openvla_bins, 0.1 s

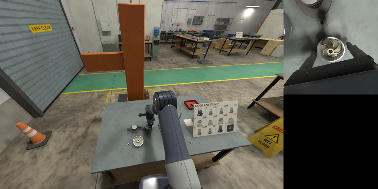R 70 295 905, 0 79 61, -15 -60 78, 104. Base. Camera 1580, 0 -79 -61

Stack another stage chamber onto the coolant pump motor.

128 129 129 128 128 128 240 128 128 128
